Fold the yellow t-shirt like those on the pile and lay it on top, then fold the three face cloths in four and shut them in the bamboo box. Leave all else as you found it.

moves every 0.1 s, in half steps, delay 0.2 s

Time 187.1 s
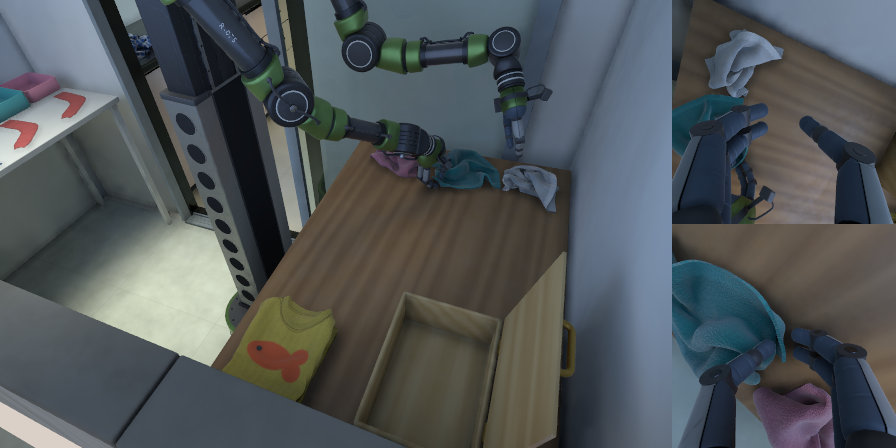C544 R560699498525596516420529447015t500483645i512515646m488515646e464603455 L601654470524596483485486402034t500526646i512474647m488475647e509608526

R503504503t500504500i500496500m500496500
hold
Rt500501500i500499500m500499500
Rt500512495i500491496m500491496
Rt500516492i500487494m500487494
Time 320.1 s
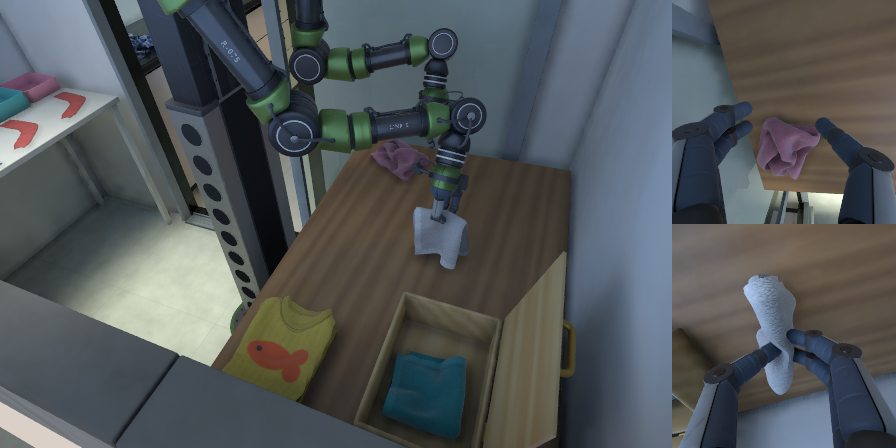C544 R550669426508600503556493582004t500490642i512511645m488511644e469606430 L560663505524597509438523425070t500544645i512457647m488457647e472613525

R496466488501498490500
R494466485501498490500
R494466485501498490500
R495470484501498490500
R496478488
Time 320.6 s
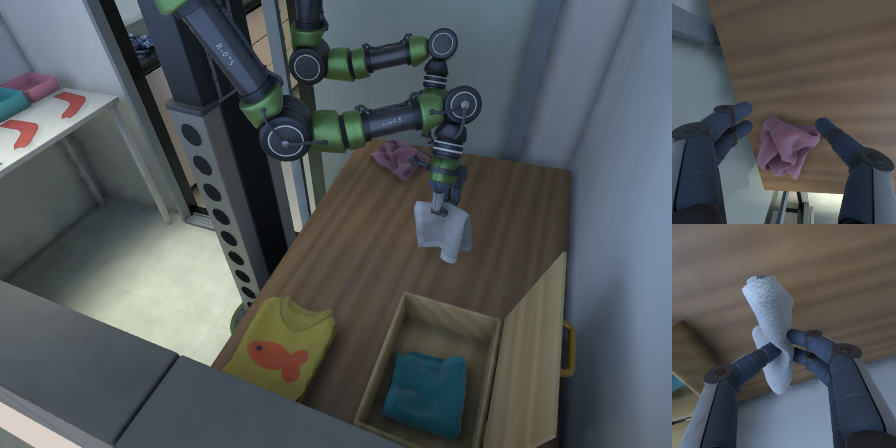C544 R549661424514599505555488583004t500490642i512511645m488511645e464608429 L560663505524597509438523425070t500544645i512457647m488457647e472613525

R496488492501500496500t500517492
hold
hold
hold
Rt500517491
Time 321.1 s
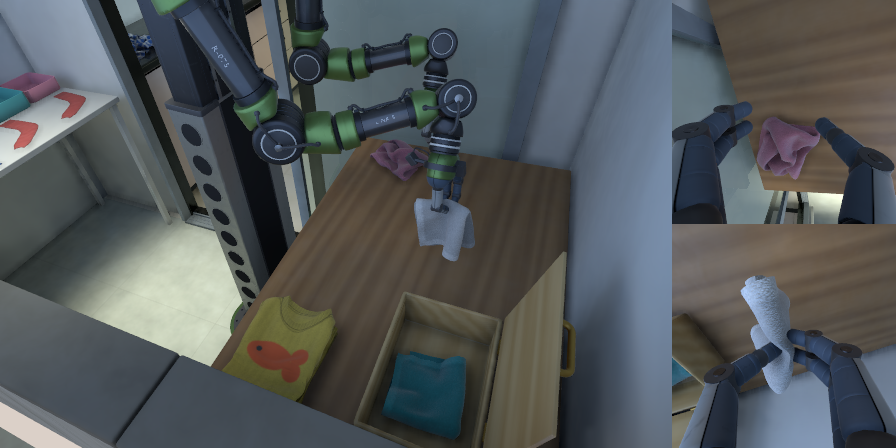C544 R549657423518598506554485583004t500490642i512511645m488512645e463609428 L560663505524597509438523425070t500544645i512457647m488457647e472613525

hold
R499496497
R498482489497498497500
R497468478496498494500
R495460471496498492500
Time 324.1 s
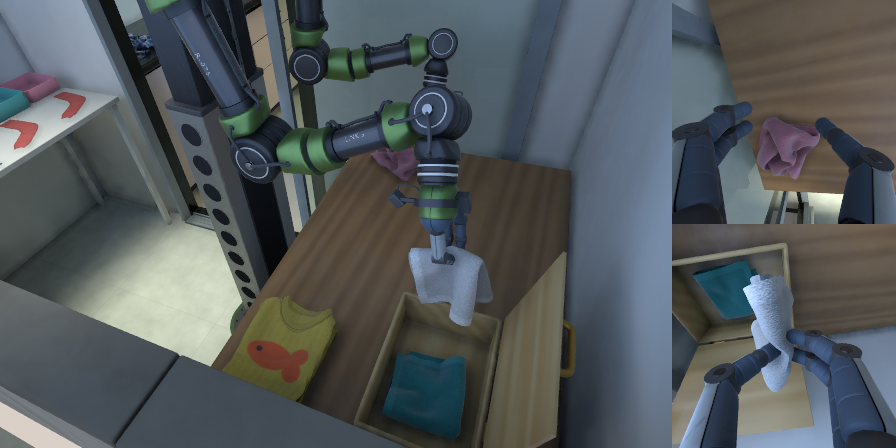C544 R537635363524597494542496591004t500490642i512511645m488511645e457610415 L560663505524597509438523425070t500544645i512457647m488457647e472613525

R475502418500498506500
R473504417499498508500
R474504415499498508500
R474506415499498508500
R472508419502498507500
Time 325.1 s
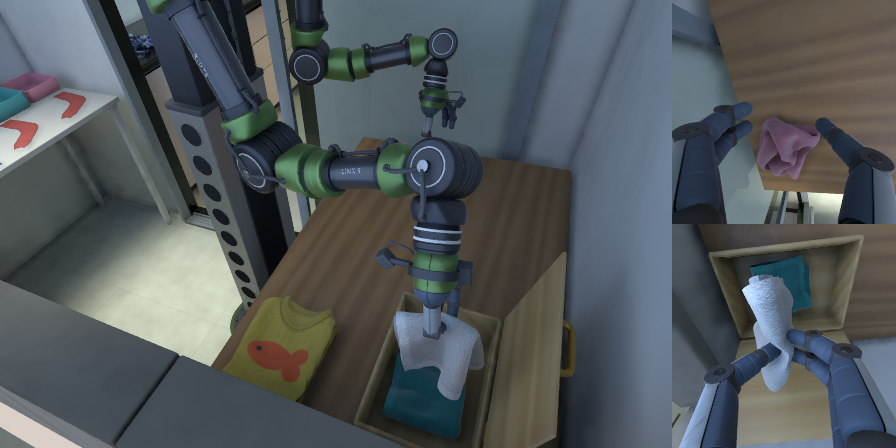C544 R528636332515599496539498592004t500490642i512511645m488511645e462606402 L560663505524597509438523425070t500544645i512457647m488457647e472613525

R492516474501498509500t500518491
R493522483502500507500
R496530488502500507500
R497538491502500507500
R497546491502500507500
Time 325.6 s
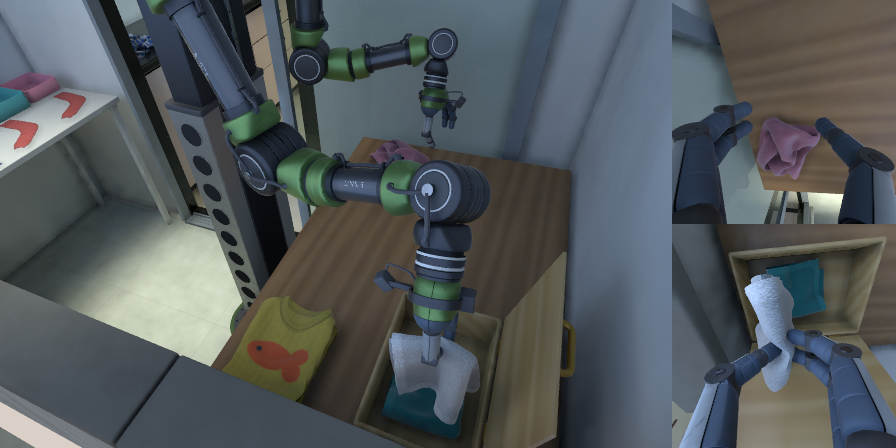C544 R526639326510599497539500592004t500490642i512511645m488511645e464604399 L560663505524597509438523425070t500544645i512457647m488457647e472613525

R498552493502500507500
R497556495504500508500
R499552497
R498536499503500505500
hold
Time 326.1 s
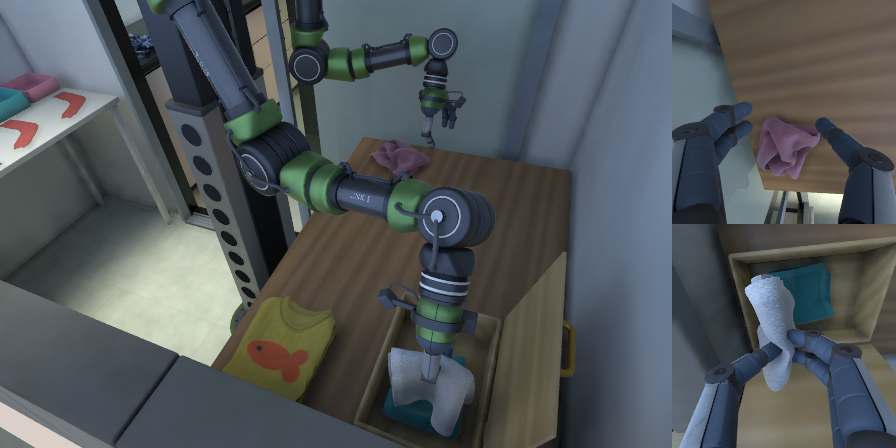C544 R526648324505600499539500592004t500490642i512511645m488511645e465603397 L560663505524597509438523425070t500544645i512457647m488457647e472613525

hold
hold
hold
hold
hold
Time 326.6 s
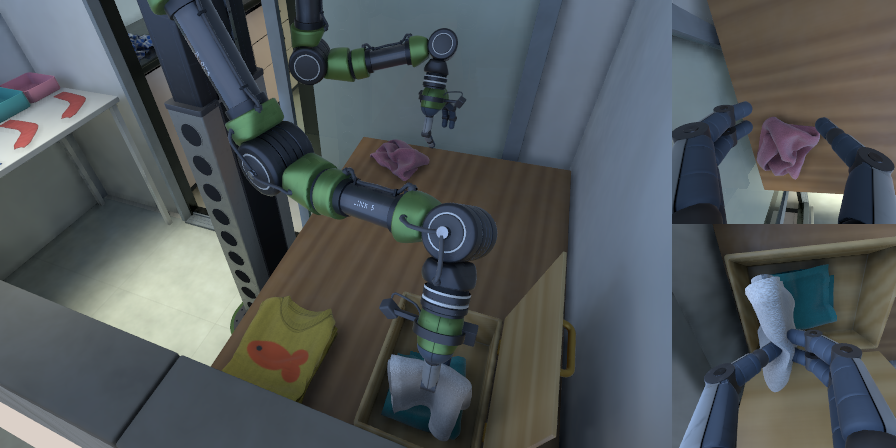C544 R526652324503600499539500592004t500490642i512511645m488511645e466603397 L560663505524597509438523425070t500544645i512457647m488457647e472613525

hold
hold
hold
R497514501
R497526501501498503500
R497536501503498505500
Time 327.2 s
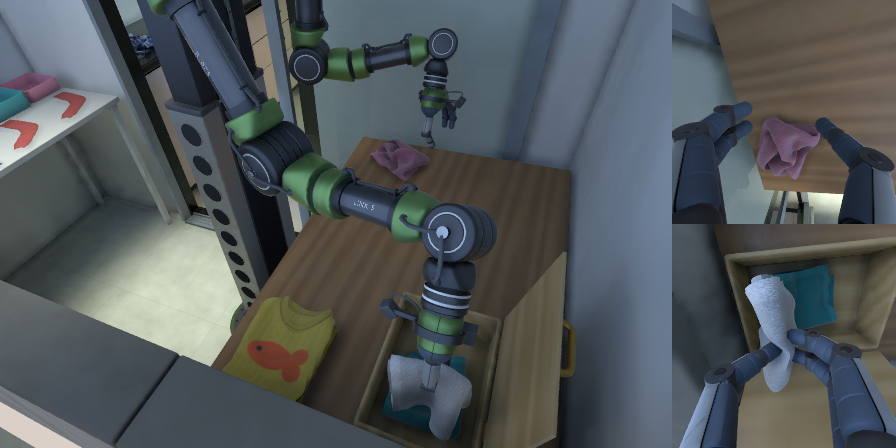C544 R526652324503600499539500592004t500490642i512511645m488511645e465603397 L560663505524597509438523425070t500544645i512457647m488457647e472613525

R499536502502500507500
R500534506501500504500
R501532511
R504530518
R507528523
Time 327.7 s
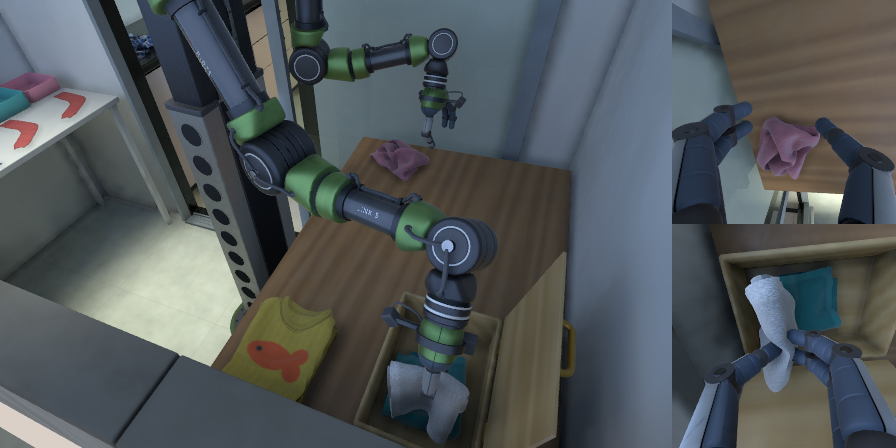C544 R526658325500600500539500592004t500490642i512511645m488511645e466602397 L560663505524597509438523425070t500544645i512457647m488457647e472613525

R511526529
R513526532
R512526534
R512526534497500501500
R511526535
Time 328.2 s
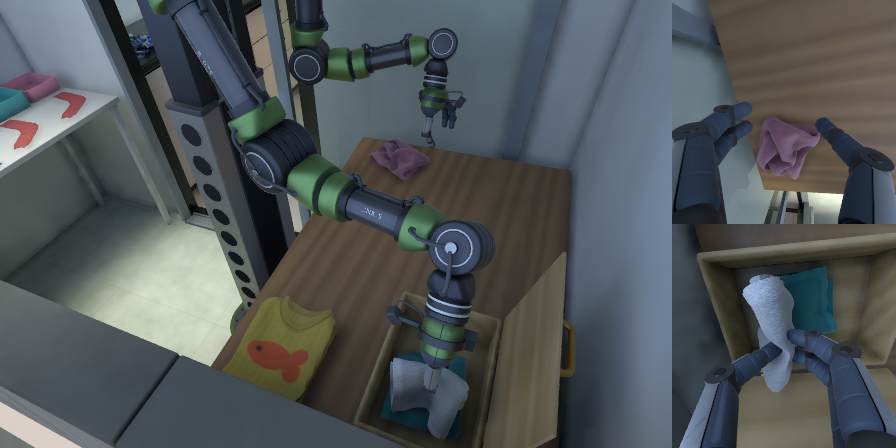C544 R528663330500600500539500592004t500490642i512511645m488511645e467603399 L560663505524597509438523425070t500544645i512457647m488457647e472613525

R513524536496500501500
R513526536496500501500
R513528536
R511530535497500503500
R512532534497500503500
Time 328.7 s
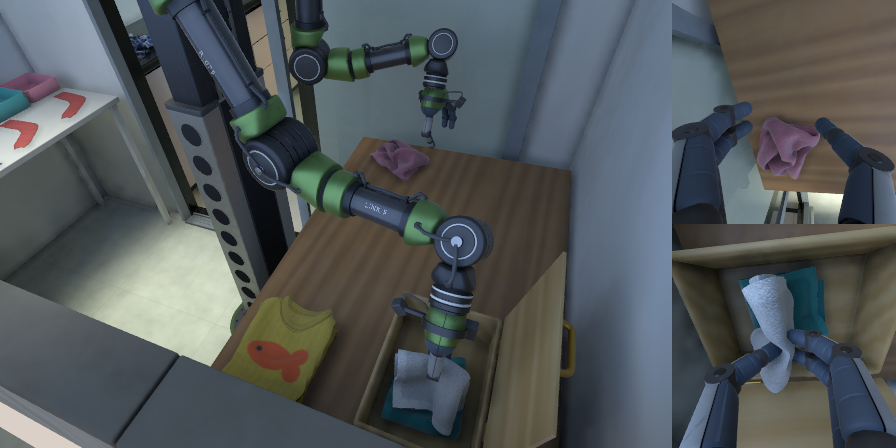C544 R530668336499600498539502592004t500490642i512511645m488511645e467604402 L560663505524597509438523425070t500544645i512457647m488457647e472613525

R512534534495500503500
R511534531
R509536530496500501500
R510536527496500501500
R508536526
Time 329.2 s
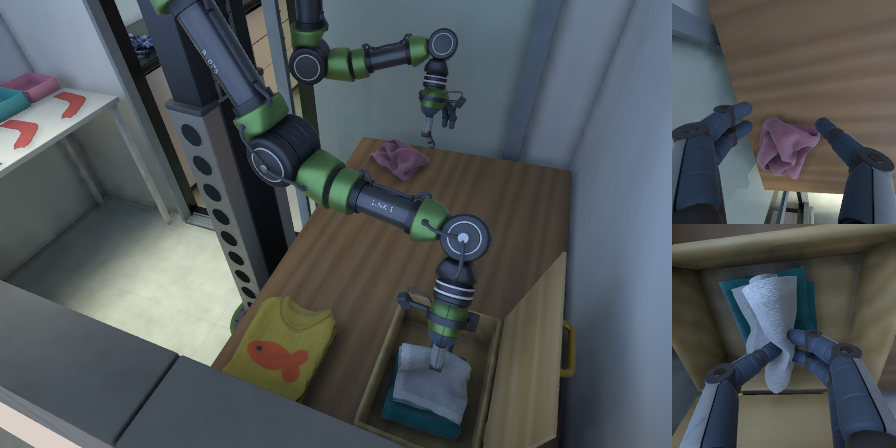C544 R533674342498600495539505592004t500490642i512511645m488511645e468604404 L560663505524597509438523425070t500544645i512457647m488457647e472613525

R509534524496498501500
R508532522
R508532522495500503500
R506530519
R504528518495500503500
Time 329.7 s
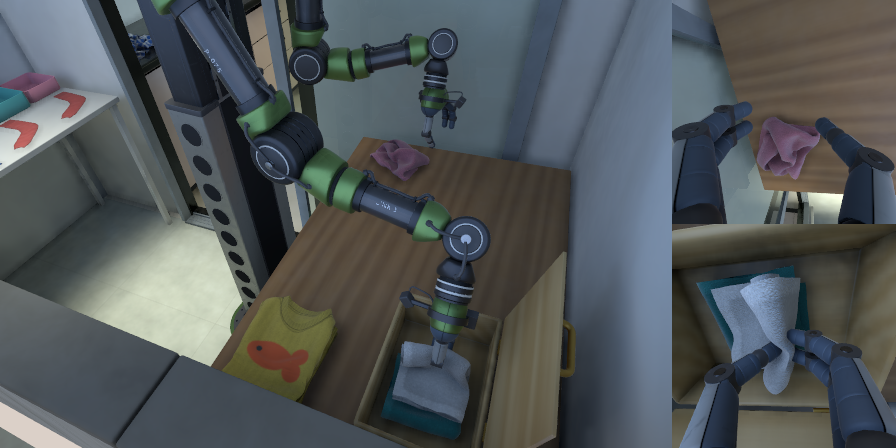C544 R535681347497600493538508592004t500490642i512511645m488511645e470603406 L560663505524597509438523425070t500544645i512457647m488457647e472613525

R506524515
R504522514
R504520512
R502520511
R501518509
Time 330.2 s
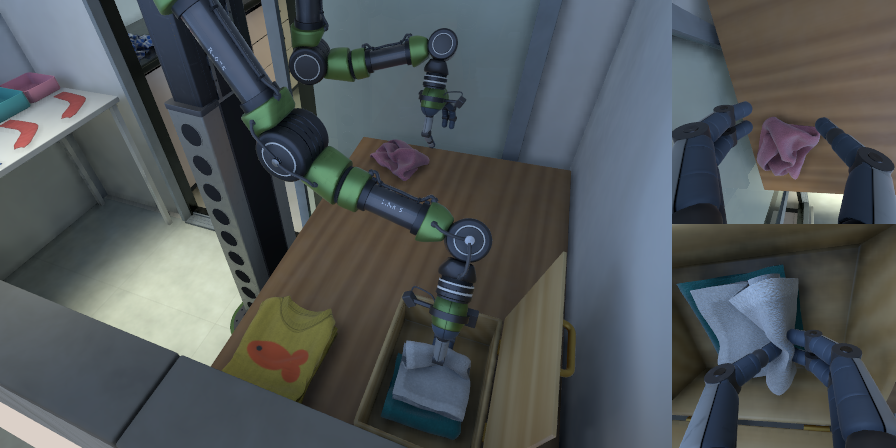C544 R536685349496599491538510592004t500490642i512511645m488511645e472602406 L560663505524597509438523425070t500544645i512457647m488457647e472613525

R501516509
hold
hold
hold
hold
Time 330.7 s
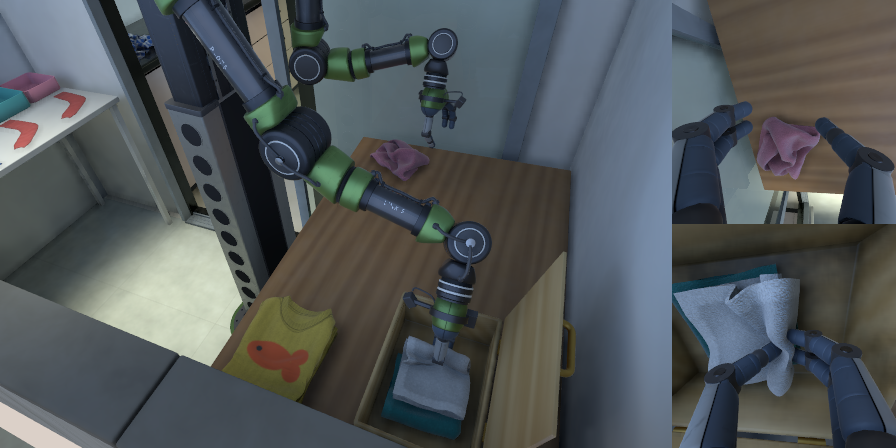C544 R536688351496599491538510592004t500490642i512511645m488511645e473602406 L560663505524597509438523425070t500544645i512457647m488457647e472613525

hold
R499502502505500497500
R501502504510500495500
R502504507515500492500
R501506509520500492500
R501506509520500492500
R501506509517500493500
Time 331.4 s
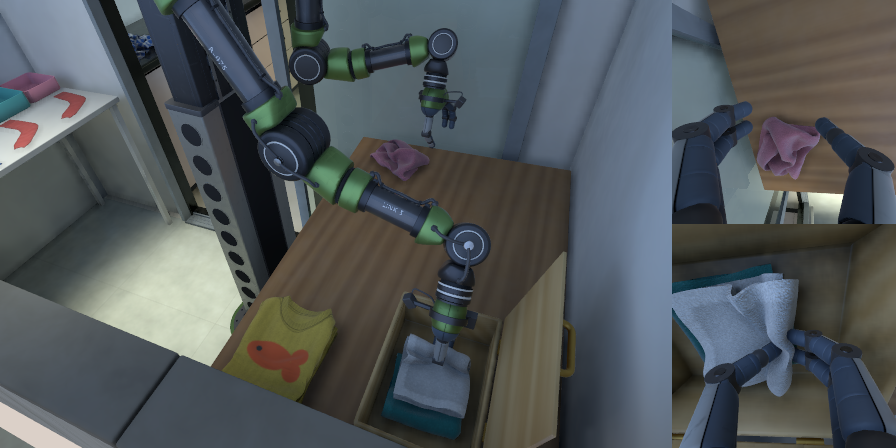C544 R537688352499600497539503592004t500490642i512511645m488511645e472602406 L560663505524597509438523425070t500544645i512457647m488457647e472613525

R503504509512500496500t500512495i500490496m500490496
Rt500499501i500500499m500500499
R502502507t500489503i500508501m500508501
R501500509i500508501m500508501
R503500509t500485502i500512501m500512501
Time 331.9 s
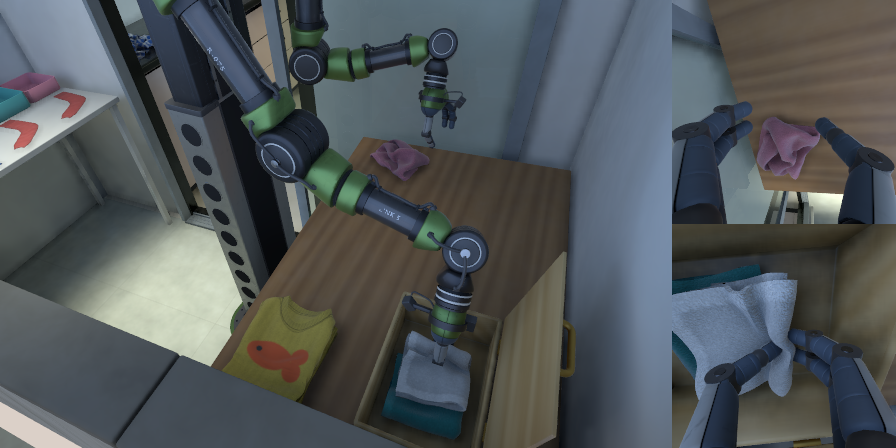C544 R537689353502600505539495592010t500487644i512514646m488514645e472602405 L560663505524597509438523425070t500544645i512457647m488457647e472613525

R503500509t500493501i500506501m500506501
R501502509t500493500i500507500m500507500
R502502507t500497500i500503500m500503500
R500502506t500498500
hold
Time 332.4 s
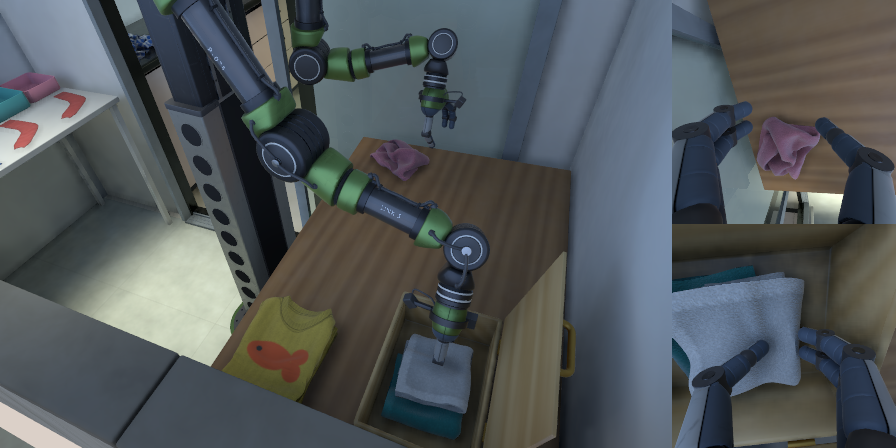C544 R538689355502600505539495592035t500473645i512525647m488525646e472602405 L560663505524597509438523425070t500544645i512457647m488457647e472613525

hold
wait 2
R501494503503500499500
R501488504508500496500
R502482507510500495500
R500480506510500495500
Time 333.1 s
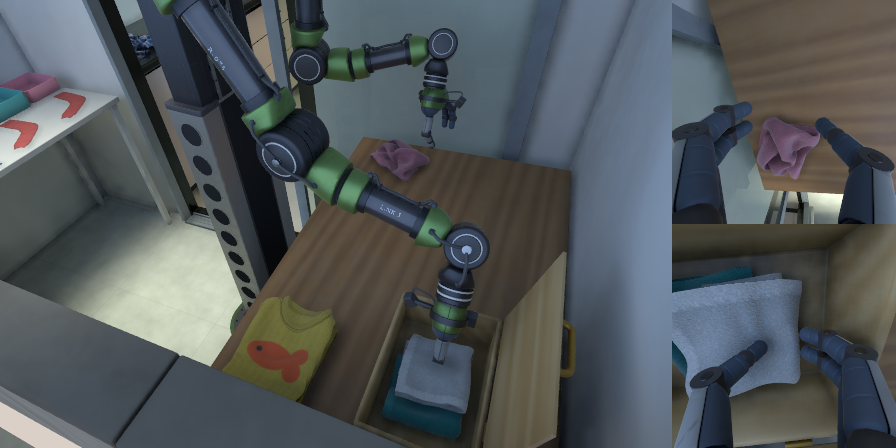C544 R539688356502600506538493592036t500473645i512526647m488526646e472602405 L560663505524597509438523425070t500544645i512457647m488457647e472613525

R501478504510500495500
R499476502510500495500
R499474502510500495500
R497474501510500495500
R497472501506500496500
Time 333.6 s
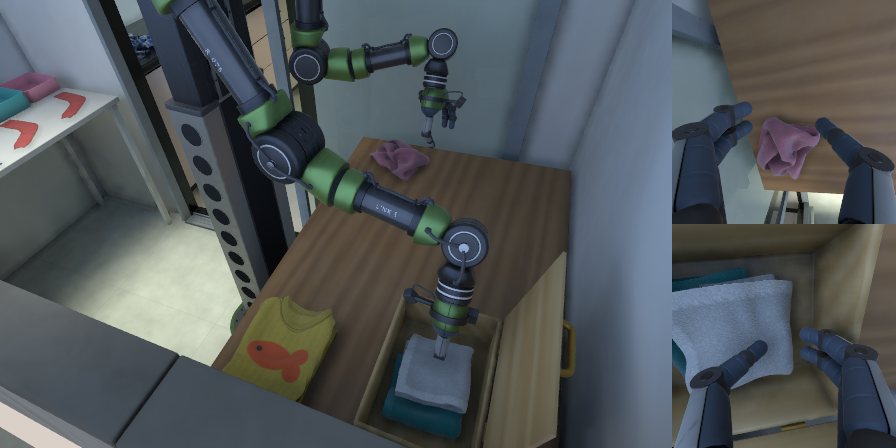C544 R539684357505599513538486591036t500473645i512526647m488526646e470603405 L560663505524597509438523425070t500544645i512457647m488457647e472613525

R496472499502500494500
R494470498498500493500
R493468496496502492500
R494464494494502492500
R491464490494500492500
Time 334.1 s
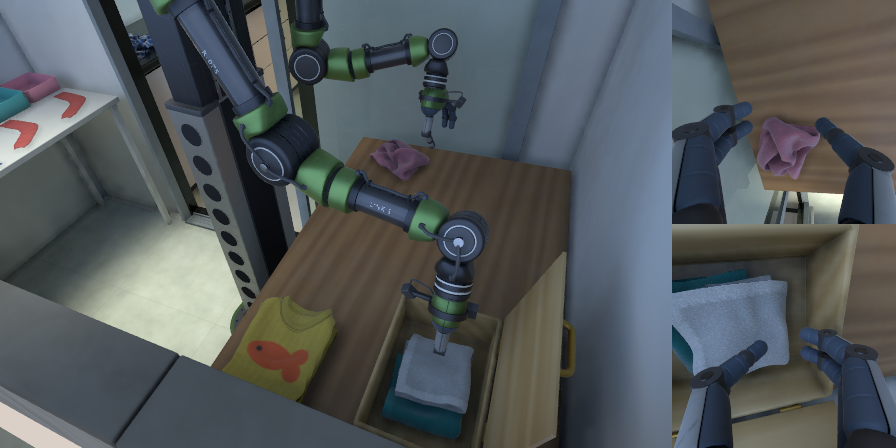C544 R539678356509598515538483591036t500473645i512526647m488526646e466605406 L560663505524597509438523425070t500544645i512457647m488457647e472613525

R489462488494500492500
R487460487494500492500
R488458485494502492500
R489456484494502492500
R487456483496500492500
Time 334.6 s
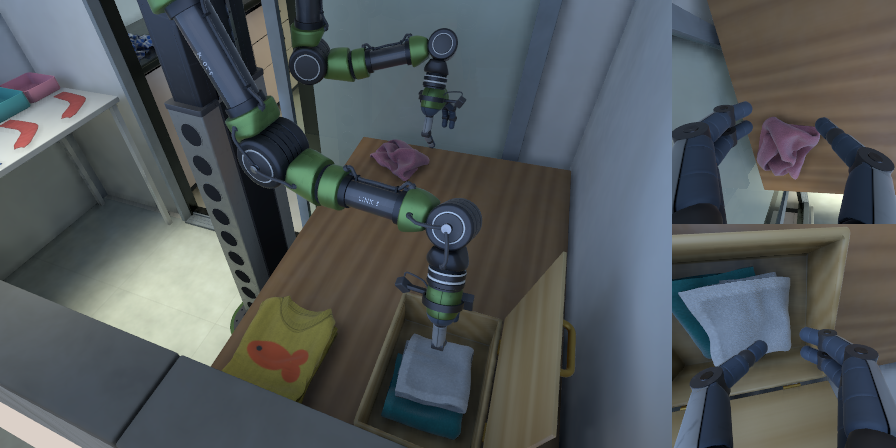C544 R537671354515598511537484591036t500473645i512526647m488526646e461607408 L560663505524597509438523425070t500544645i512457647m488457647e472613525

R485456482496500492500
R488468485
hold
hold
R498498499
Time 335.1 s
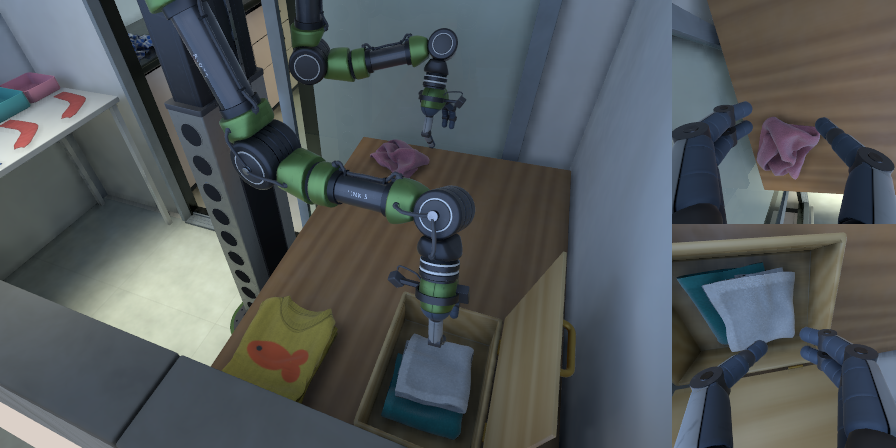C544 R535663351519598509537485592036t500473645i512526647m488526646e458608409 L560663505524597509438523425070t500544645i512457647m488457647e472613525

hold
hold
R503504509502506494500 L500504500501508498500t500499500
R507506517504512489500 L503508499504514495500m500501500
R511510525506518483500 L504512499504522493500t500495500i500503500m500503500
R513510530506522481500i500501500m500501500 L507514498507526492500t500498500i500502500m500502500
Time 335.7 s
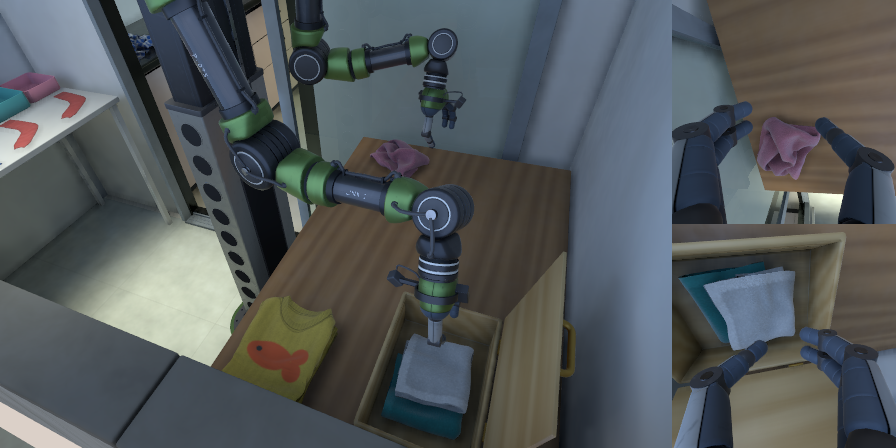C544 R535663351521597509539483591036t500473645i512526647m488526646e458609409 L560663505525596509436524427069t500544645i512457647m488457647e472613525

R515508530509524480500 L507516498507530492500t500496500i500503500m500503500
R514508532509526480500 L505516497508532490500t500499500i500500499m500501500
R514508532511528479500 L505518497508534490500i500501500m500501500
R513508532511528479500 L504518495508536490500
R513508532512530477500 L502518494509538492500i500502500m500502500
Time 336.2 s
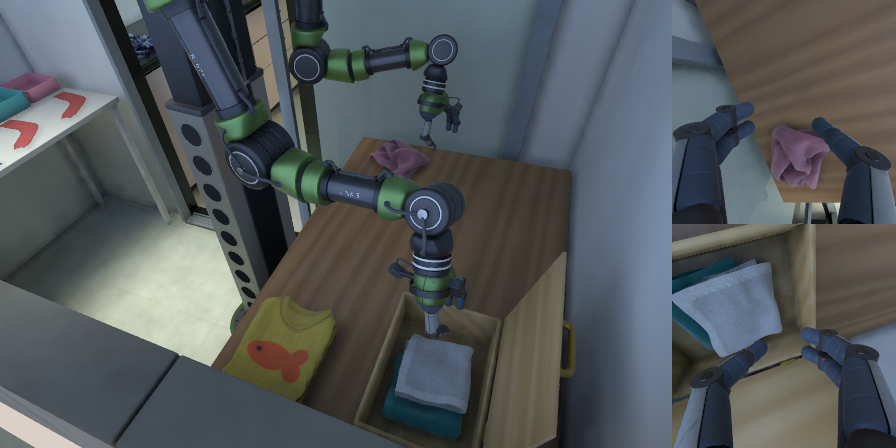C544 R539665357535593509550473583036t500473645i512526647m488526646e454610412 L562666504532594508425531442063t500540645i512460646m488460647e472613526

R512508534512532477500t500499500 L503518492509540492500t500498500i500503500m500503500
R510506533514534477500 L501518492509542492500t500496500
R509504535516534478500 L499520491509544492500t500497500i500503500m500503500
R507504534516536478500 L497520491509544492500t500496500i500503500m500503500
R506502534516536478500i500501500m500501500 L497520491510546495500t500499500
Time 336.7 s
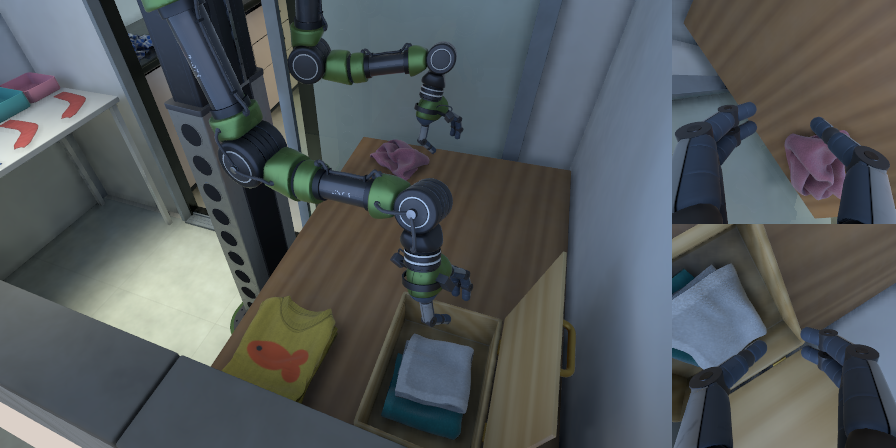C544 R542665363550586508561458568037t500472645i512526647m488526646e450612415 L563669502539592504414538465058t500537645i512462647m488463647e472613526

R504504533518538479500 L495520490510546495500t500497500i500502500m500502500
R502502530518538479500 L493520489509548497500t500499500i500502500m500502500
R500502532519540481500 L491522490509548497500t500497500i500503500m500503500
R498502531519540481500 L489522490509550499500t500499500
R496500530521542482500 L487522489509550499500t500497500i500502500m500502500
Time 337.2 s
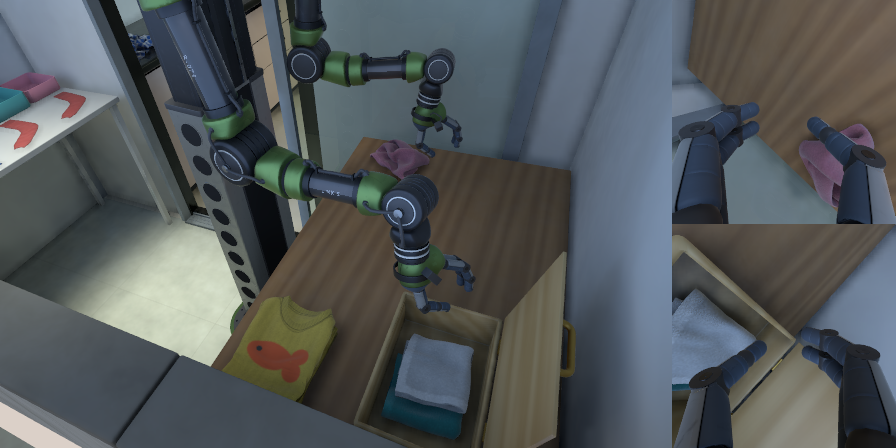C544 R543666369563577502568443546038t500472645i512527647m488527646e445613419 L562673500542591497409542495052t500534645i512466647m488466647e472613527

R492502529521542482500 L484522490511550499500t500498500i500502500m500502500
R490500528522544484500 L482524490510552501500t500496500i500503500m500503500
R486504529522544484500t500499500 L482524492509552503500t500498500
R484502528523544487500 L479522493509552503500t500497499i500503499m500503499
R482504528523544487500 L477522492511550506500t500499500i500502500m500502500
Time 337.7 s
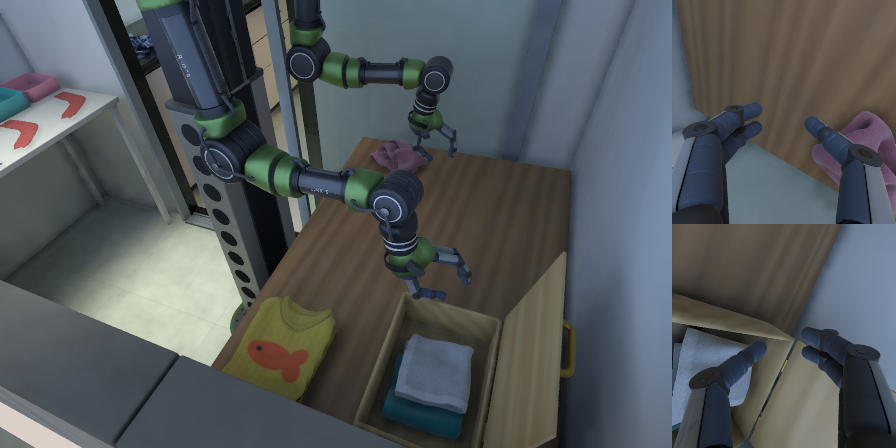C544 R542665375571570493570431517038t500472645i512527647m488527646e439614422 L559677498539591489413541529045t500531645i512469647m488469647e471613528

R480504527525544487500 L474522495511550506500t500497500i500502500m500502500
R476504528525544489500i500501500m500501500 L474522495510548508500t500499500i500502500m500502500
R474506527527544490500 L473522497510548508500t500497500i500503500m500503500
R471506528526546492500 L473520499510548508500t500499500
R470506528527546494500 L472520501512546508500t500497500
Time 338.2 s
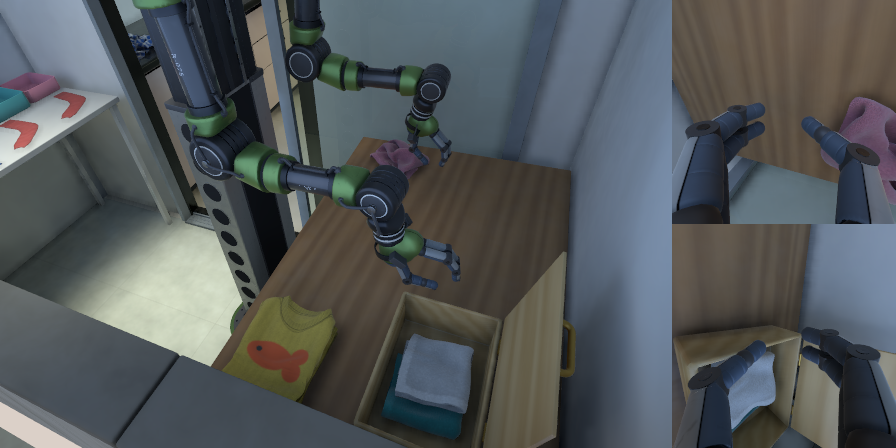C544 R538666380573566483565425485039t500471645i512528647m488528646e432614426 L555681497531594483426535558039t500528645i512472646m488472646e471613529

R467508529527546496500t500499500 L472520503511544510500t500499500i500502500m500501500
R463508530528544497500 L473518504511542510500t500497500i500502500m500502500
R460510531528544499500 L473518506509542511500t500499500
R460510531528544499500 L473516506509540511500t500497500i500502500m500502500
R459510533527544501500i500501500m500501500 L472514507509538511500t500500501
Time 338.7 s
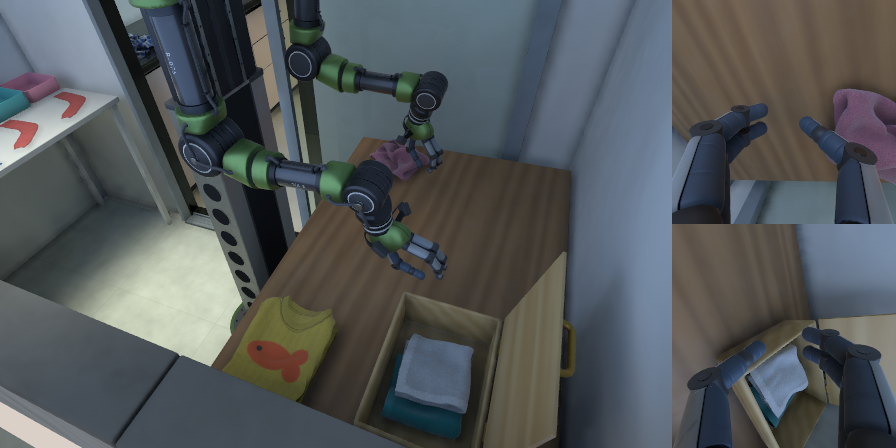C544 R533667384569568474554428457040t500470646i512528647m488528646e427614428 L550684497521596482443527578033t500525645i512475646m488475646e471613529

R458510532529542501500 L474514508509536511500t500497500i500502500m500502500
R457510534528542503500 L476512509509534511500t500501500i500499500m500499500
R454510535528540505500 L478512509509532510500t500501500i500501500m500501500
R454510537528540505500 L480512510509528510500t500501500
R454510537527538507500 L484516509506520506500
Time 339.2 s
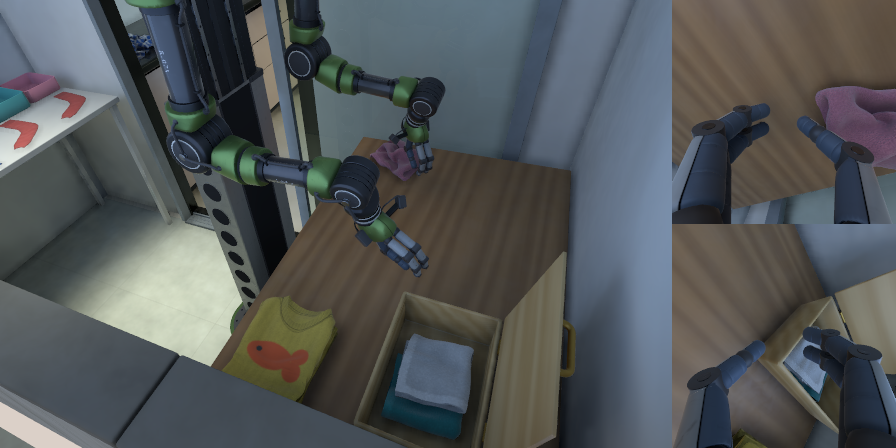C544 R524669391559574468537440429041t500470646i512529647m488529647e419613432 L544686499508598484464518592031t500524645i512476646m488476646e471613530

R454510537527538507500 L489522509
R453510539527536509500 L492528506
R453508539527536509500 L494530506
R455508540526534511500 L496530505
R455506540526534511500t500499500i500501500m500501500 L496526505
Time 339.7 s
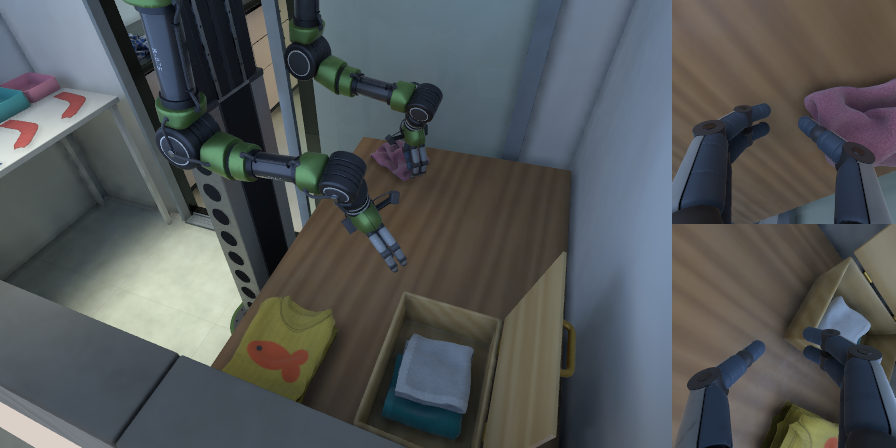C544 R515670398546583469519456412041t500470646i512529647m488529647e413612434 L542690500504599487472514595030t500524645i512477646m488477646e471613530

R455506540524532510500 L496526505
R457504540524530510500 L496524505
R457504540523528512500 L496522505
R459504539523528512500 L498520506
R460502537521526511500 L498520506
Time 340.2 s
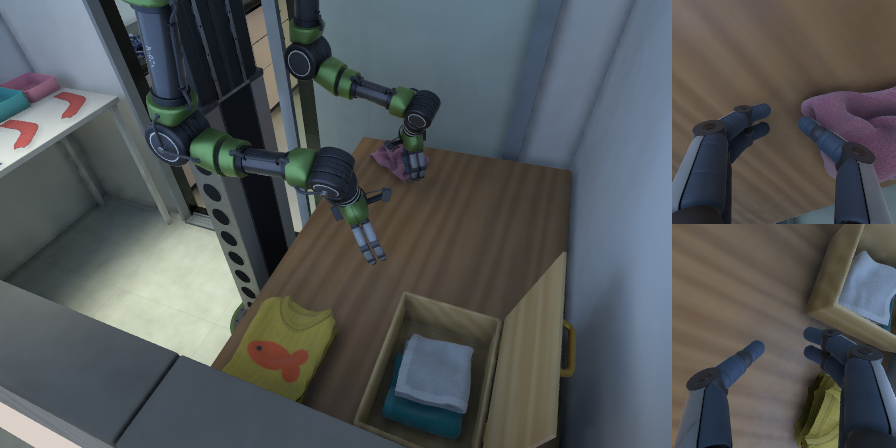C544 R506671406534590474502472404043t500469646i512530647m488530647e408611436 L541695501504599486472514595030t500524645i512477646m488477646e471613530

R460502537521526513500 L498518506
R463500536519524513500 L496518505
R466498533517520512500 L496514505
R475500523512514508500
L499506504
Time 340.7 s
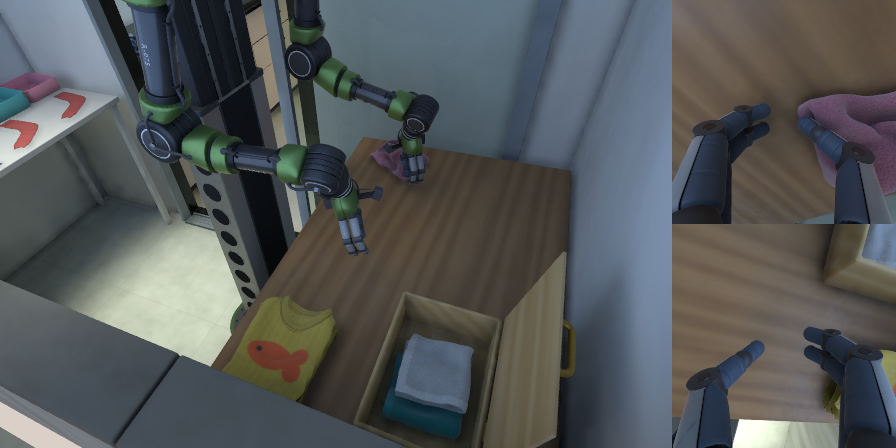C544 R499671413523596482487484402043t500469646i512530647m488530647e404609437 L541698502504599486472514595030t500524645i512477646m488477646e471613530

R494502506504504501500
hold
hold
hold
R500502500 L504502495
L508502490500498500500
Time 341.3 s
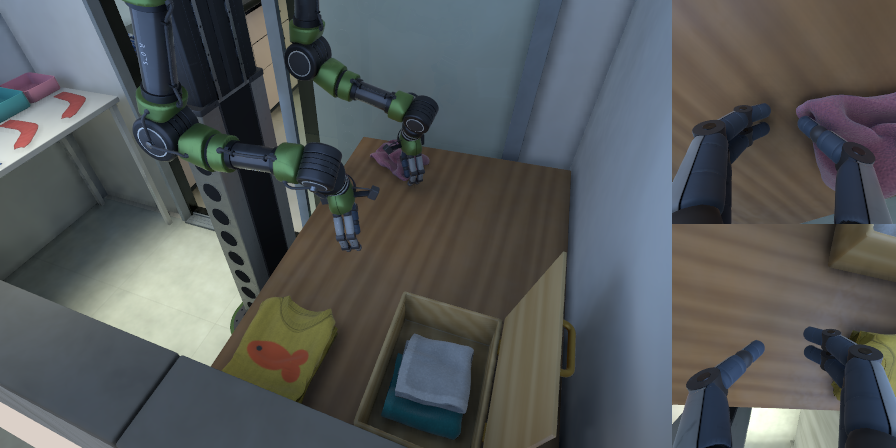C544 R497671415520597484484488402043t500469646i512530647m488530647e403609438 L541699503504599487472514595030t500524645i512477646m488477646e471613530

L513502486500496500500
L517504482500494500500
L521502482500494500500
L522502480500494500500
L522502478500494500500
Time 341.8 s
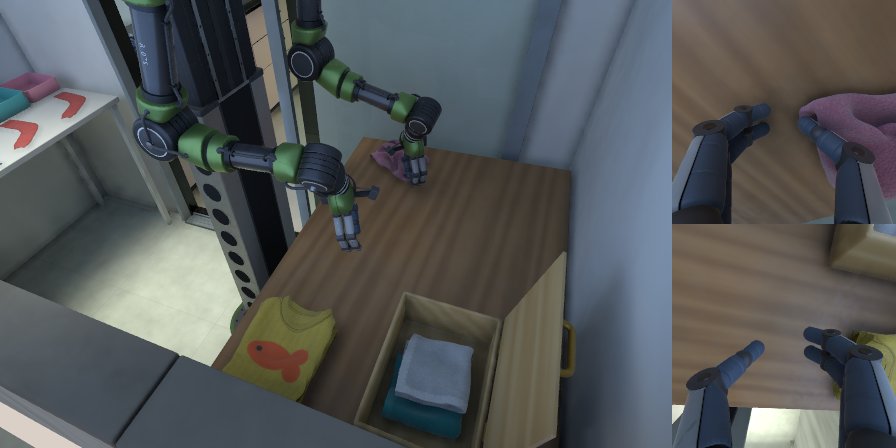C544 R497671415520597484484488402043t500469646i512530647m488530647e403609438 L543699500505599487470514594030t500524645i512477646m488477646e474613529

L525502477500492500500
L525502475500492500500
L525502475500492500500
L526502473500492500500
L528502474500492500500
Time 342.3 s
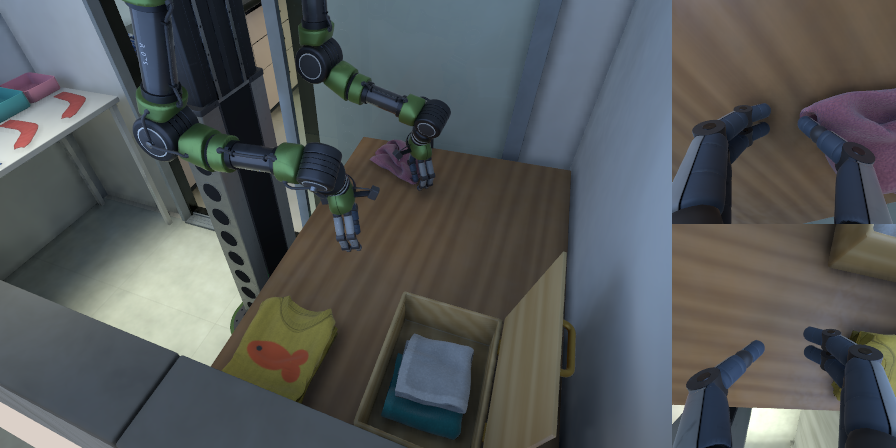C544 R497671415520597484484488402043t500469646i512530647m488530647e403609438 L547699496505599487465514593030t500524645i512477646m488477646e478614526

L528502474500492500500
L525502475500492500500
L525502477
L523502476500494500500
L522502478500494500500
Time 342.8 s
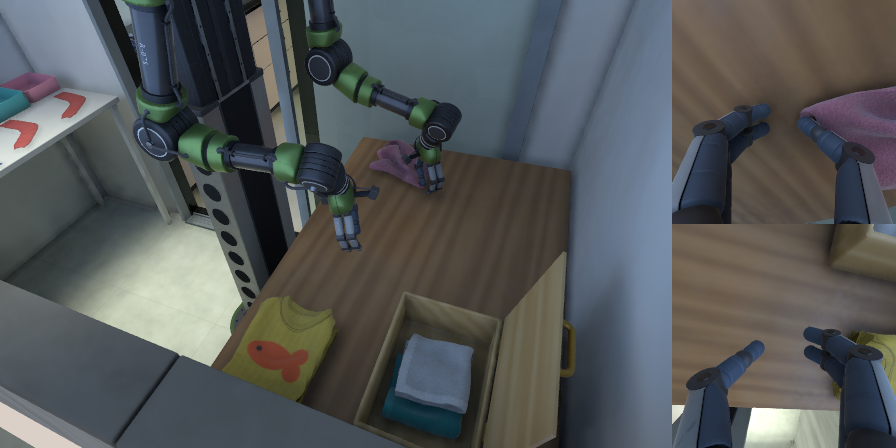C544 R497671415520597484484488402043t500469646i512530647m488530647e403609438 L553699491506599488460514591030t500524645i512477646m488477646e486614522

L522502480500494500500
L518504483498494499500
L516502484498494499500t500500501
L510504489
hold
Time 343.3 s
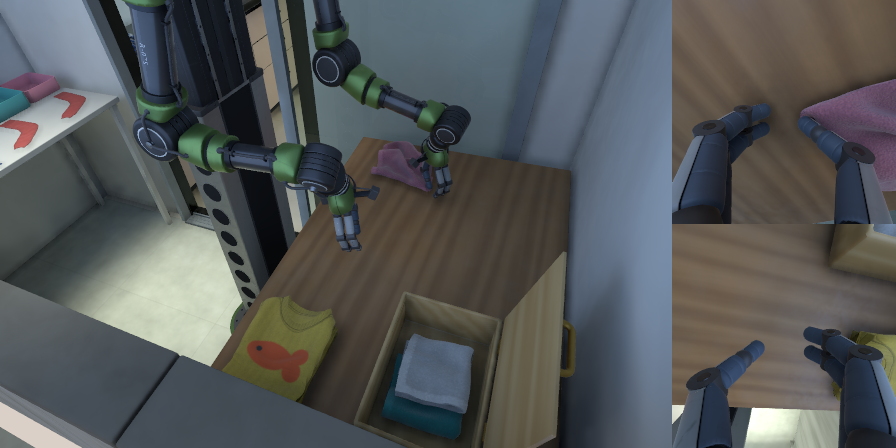C544 R497671415520597484484488402043t500469646i512530647m488530647e403609438 L557699487506599488457514589030t500524646i512477646m488477646e491614519

hold
Lt500499500
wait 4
Lt500500499
hold
hold
hold
L503502491500502500500
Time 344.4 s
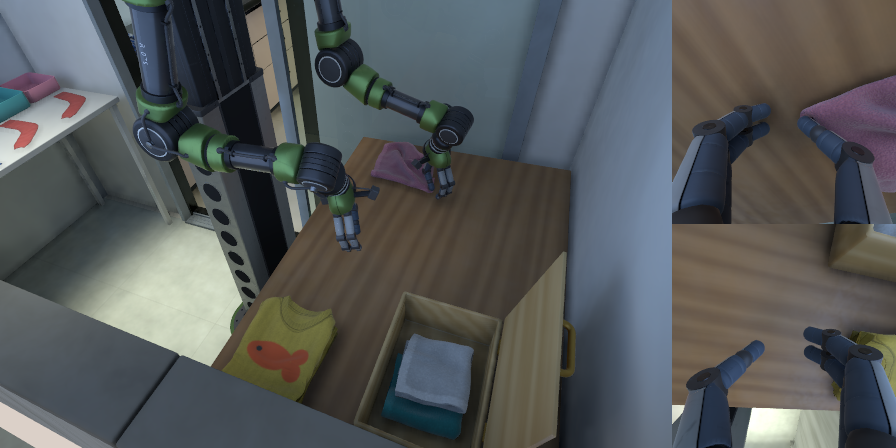C544 R497671415520597484484488402043t500469646i512530647m488530647e403609438 L558699486506599488456514589030t500524645i512477646m488477646e492614519

L506502481500504500500
L511502472500506500500
L511502468500506500500
L512502466500506500500
L510502465500506500500
L508502465500506500500
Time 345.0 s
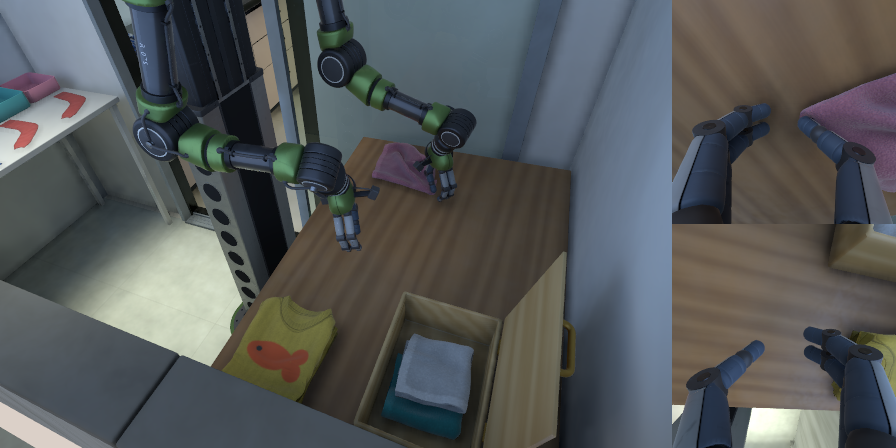C544 R497671415520597484484488402043t500469646i512530647m488530647e403609438 L559699482506599488458514590030t500524645i512477646m488477646e495613516

L506502464500508500500
L504502463500508500500
L504502463t500500501
L502502463498504499500
L498502461
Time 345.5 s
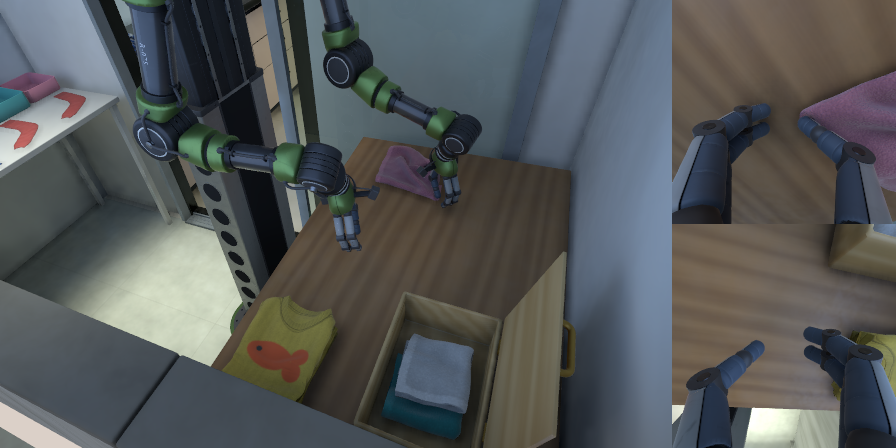C544 R497671415520597484484488402043t500469646i512530647m488530647e403609438 L561699475505599488462513592030t500524645i512477646m488477646e499612512

L496502461t500499500
L497504459
L495504458
L495502458
L494502456
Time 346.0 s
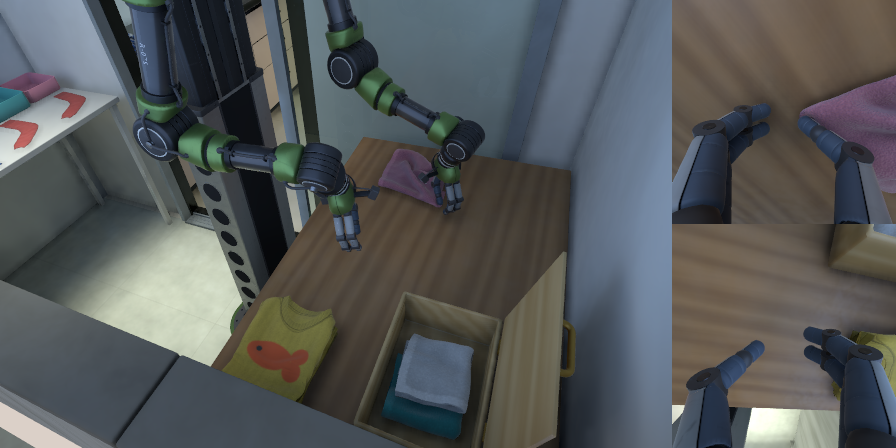C544 R497671415520597484484488402043t500469646i512530647m488530647e403609438 L561699468505599487464514592030t500524646i512477646m488477646e502611509

L493502458
L492502455
L491502453
L489504452
L489502452
